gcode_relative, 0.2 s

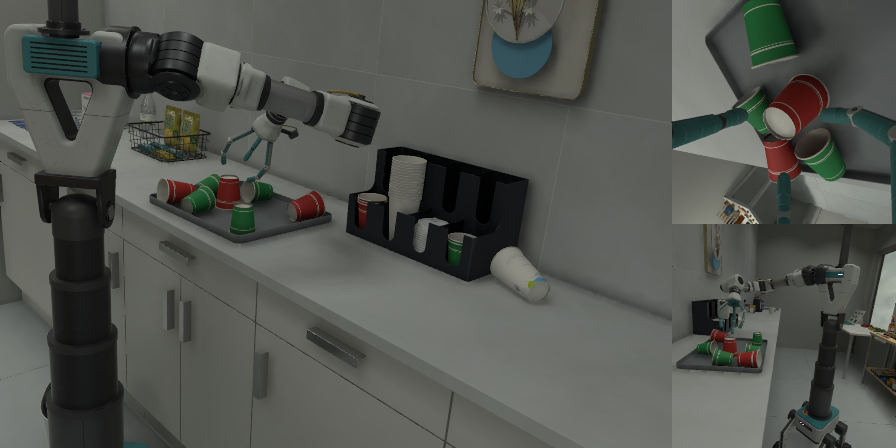R 586 -240 1038, 36 50 -79, -93 19 -31, 85, tips 0 -49 200, 43 25 200, -43 25 200. Base. Camera -1255 -538 1486, 95 0 -31, 3 -100 8

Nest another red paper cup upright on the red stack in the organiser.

G91 G1 X0.5 Y0.7 Z-5.5 A0.0 B0.0 C0.0 S85.9
